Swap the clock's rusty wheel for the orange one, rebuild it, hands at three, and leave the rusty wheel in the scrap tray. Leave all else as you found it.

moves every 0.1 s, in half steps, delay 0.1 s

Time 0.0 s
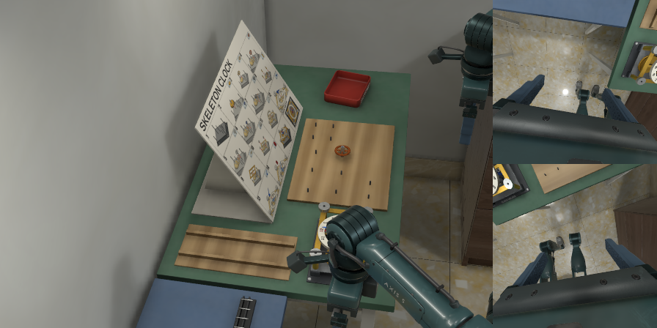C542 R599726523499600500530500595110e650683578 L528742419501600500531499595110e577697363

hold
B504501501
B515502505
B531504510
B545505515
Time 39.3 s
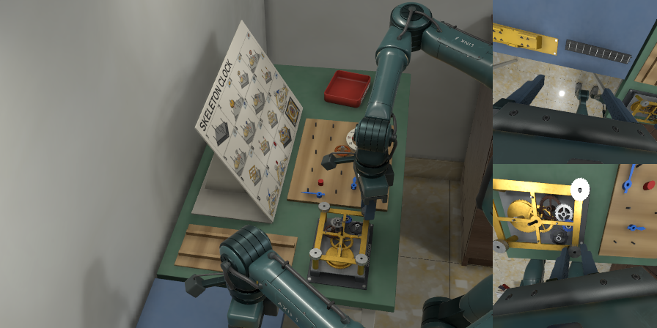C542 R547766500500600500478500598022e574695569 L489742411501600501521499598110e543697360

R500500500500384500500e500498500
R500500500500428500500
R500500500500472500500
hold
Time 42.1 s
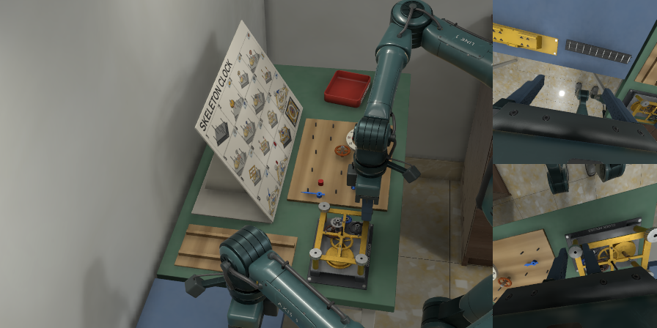C542 R547766500500600500459500409029e574692568 L489742411501600501521499598110e543697360

R500500500502622501500
R500500500500622500500e499496497
R500500500500614500500
R500500500500572500500
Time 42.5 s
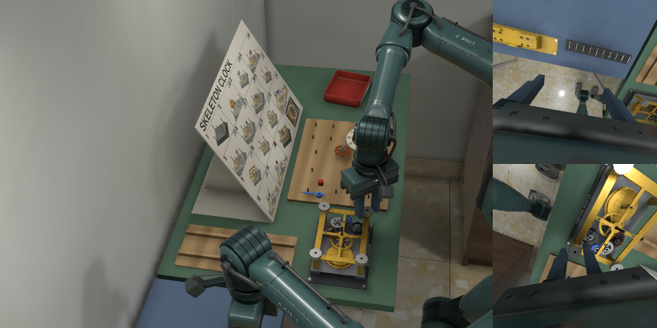C542 R547766500500600500403500475029e574691568 L489742411501600501521499598110e543697360

R500500500500526500500
hold
hold
R500500500500468500471
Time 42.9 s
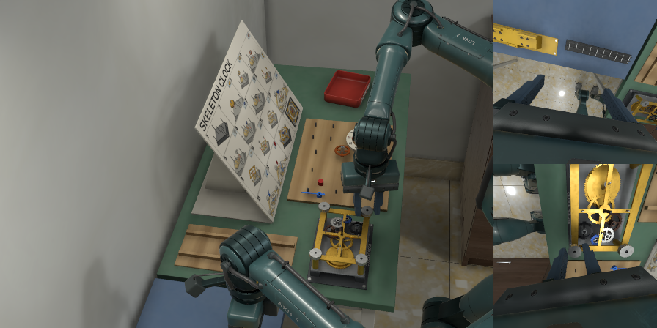C542 R547766500500600500400500497029e574691568 L489742411501600501521499598110e543697360

R500500500500434500500
R500500500500406500500e500498500
R500500500500388500500
R500500500500380500500
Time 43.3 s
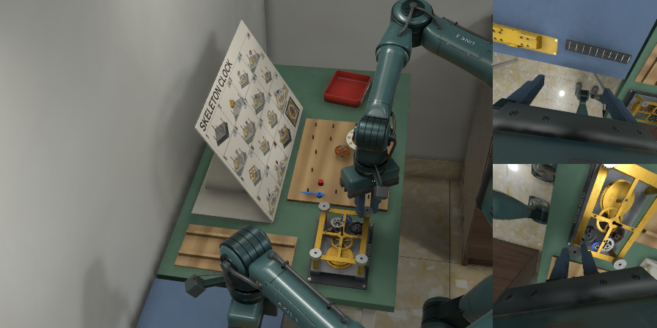C542 R547766500500600500410500457022e574691568 L489742411501600501521499598110e543697360

R500500500500378500500
R502500501498376499500e499502497
R502500501498376499500
R502500501500378500500
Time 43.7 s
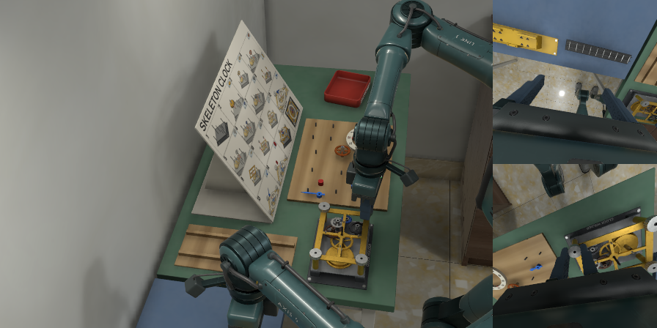C542 R546766500500600500477500403022e574692568 L489742411501600501521499598110e543697360

R502500501500378500500
R502500501500378500500e500502500
R502500501500378500500
R501500503501378498500
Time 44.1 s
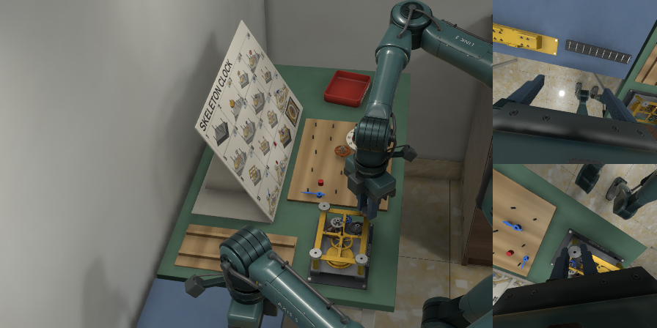C542 R547766500500600500570500429022e574693568 L489742411501600501521499598110e543697360

R501500503501378498500
R501500503501378498500e500500500
R501500503501376498500
R501500503501378498500
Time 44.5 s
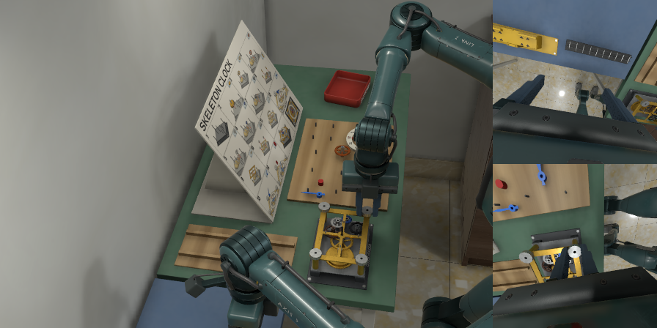C542 R547765500500600500600500500022e574694568 L489742411501600501521499598110e543697360

R501500503501378498500e500500500
R501500503501378498500
R499500502501378498500
R499500502501378498500
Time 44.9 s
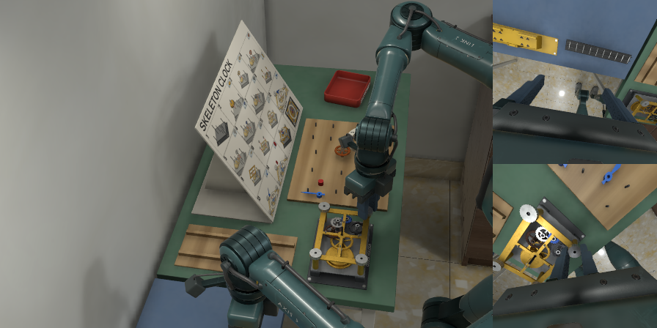C542 R547765500499600500554500584022e574695569 L489742411501600501521499598110e543697360

R499500502501378498500e501498503
R499500502500378500500
R499500502500378500500
R499500502500378500500e499500497
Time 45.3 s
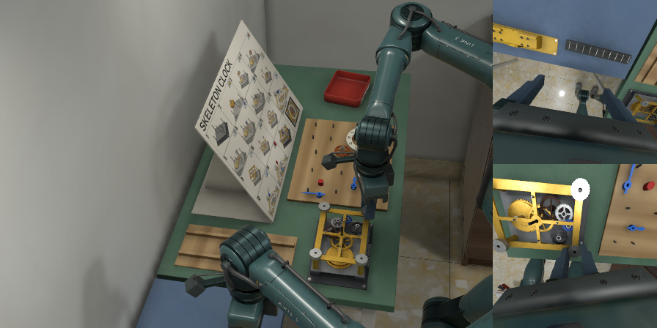C542 R547765500500600500467500594022e574695569 L489742411501600501521499598110e543697360

R497500501500386500500
R498500499500428500500
hold
R500500500501496498500
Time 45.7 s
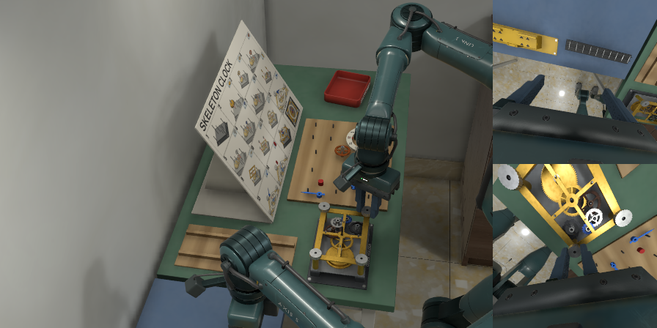C542 R547765500499600500416500555022e574695569 L489742411501600501521499598110e543697360

hold
hold
R500500500500532500510
R500500500500566500507
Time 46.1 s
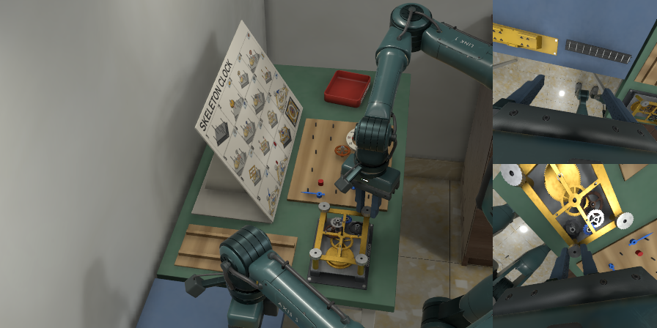C542 R547765500500600500417500556022e574695569 L489742411501600501521499598110e543697360

R500500500500594500500e500496500
R500500500500610500500
R500500500500620500500
R500500500500622500500e499496497
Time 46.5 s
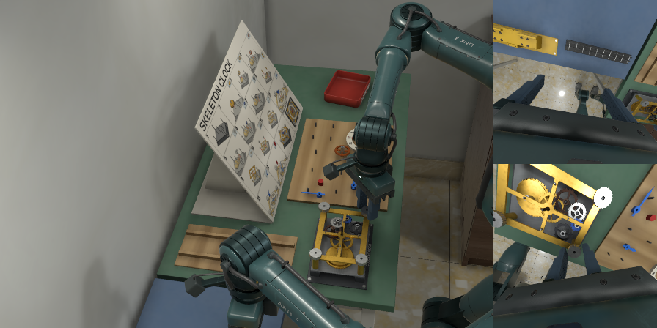C542 R547765500500600500475500597029e574695569 L489742411501600501521499598110e543697360

R500500500500622500500
R500500500500622500500
R500500500502624501500
R500500500502622501500e498494496
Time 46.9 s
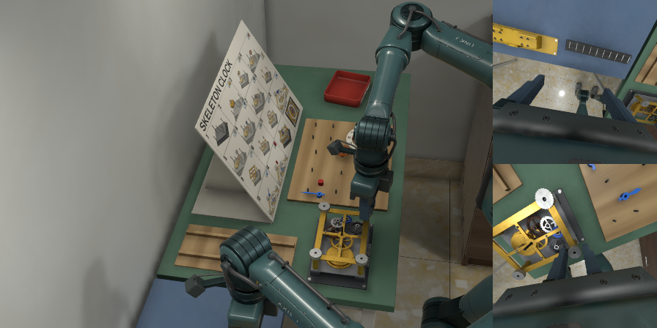C542 R547765500500600500560500580029e574695569 L489742411501600501521499598110e543697360

R501500498500622500500
R500500500500622500500
R500500500500622500500e502492501
R500500500502622501500
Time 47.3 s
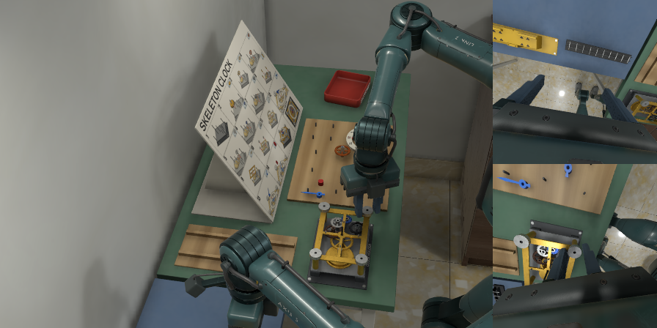C542 R547765500501600500600499503029e574693569 L489742411501600501521499598110e543697360

R500500500502622501500
R500500500502622501500
R500500500500622500500
R500500500500622500500e502492501
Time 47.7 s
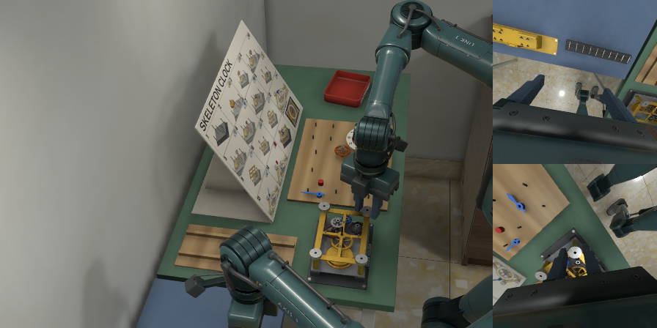C542 R547765500500600500564500424029e574693568 L489742411501600501521499598110e543697360

R500500500502622501500
R500500500502624501500
R500500500500622500500
R500500500500622500500e502494501
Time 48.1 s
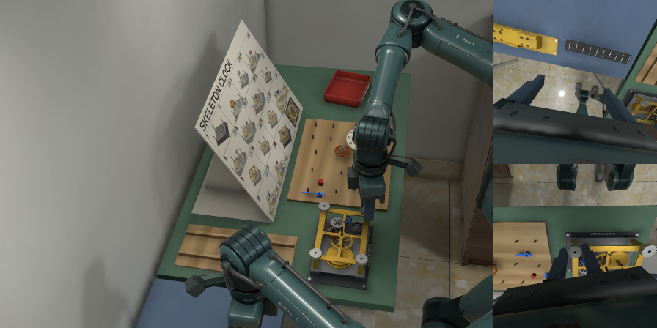C542 R547765500500600500480500402029e574692568 L489742411501600501521499598110e543697360

R500500500502622501500
R500500500502622501500
R500500500500622500500
R500500500500614500500e499494497
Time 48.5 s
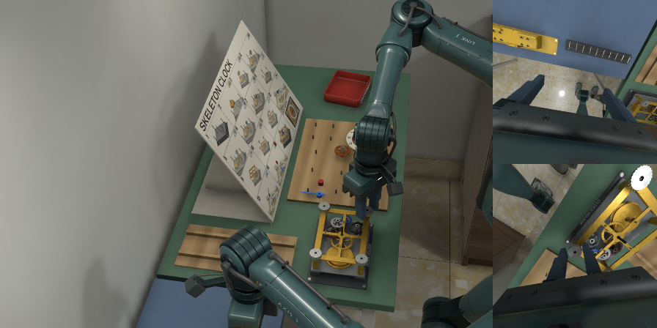C542 R547765500500600500411500455029e574691568 L489742411501600501521499598110e543697360

R500500500500572500500
R500500500500528500500
hold
hold
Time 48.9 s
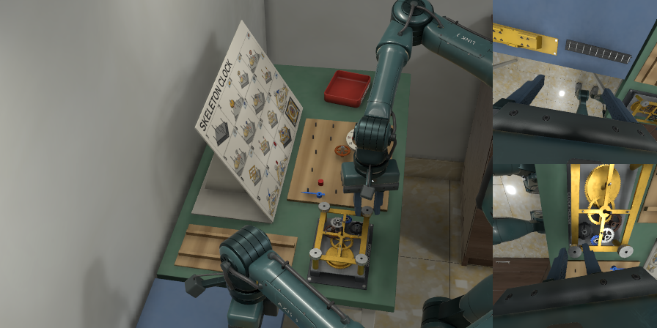C542 R547765500500600500400500497029e574691568 L489742411501600501521499598110e543697360

R500500500500458500471
R500500500500418500500
R500500500500394500500e500500500
R500500500500384500500
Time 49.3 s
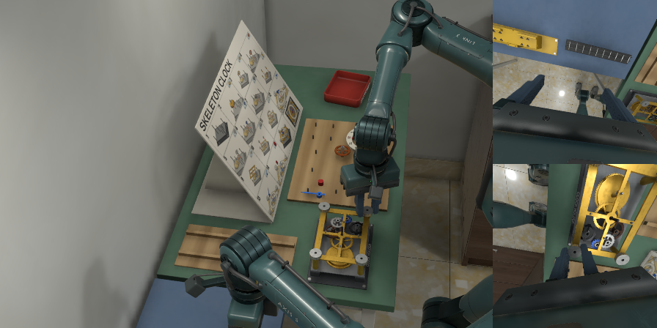C542 R547765500500600500405500468022e574691568 L489742411501600501521499598110e543697360

R500500500500378500500
R502500501500378500500
R502500501500378500500e500500500
R502500501500378500500
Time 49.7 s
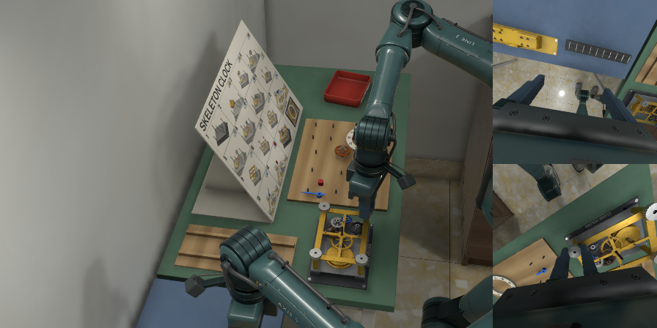C542 R546765500500600500474500403022e574692568 L489742411501600501521499598110e543697360

R502500501498378499500
R502500501499378497500
R502500501501378498500e501502503
R502500501500378500500
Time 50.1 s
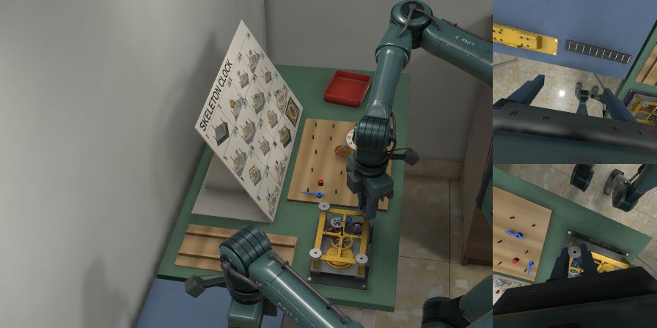C542 R547765500500600500550500413022e574693568 L489742411501600501521499598110e543697360

R501500503500378500500
R501500503500378500500e502498501
R501500503501378498500
R501500503501378498500
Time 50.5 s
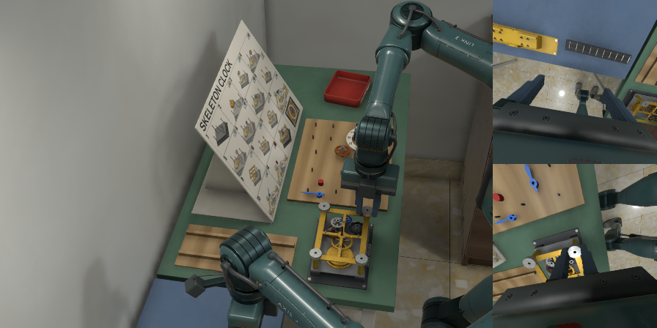C542 R547765500500600500599500485022e574693569 L489742411501600501521499598110e543697360

R501500503500378500500
R501500503500378500500
R501500503501378498500e500498500
R499500502501378498500
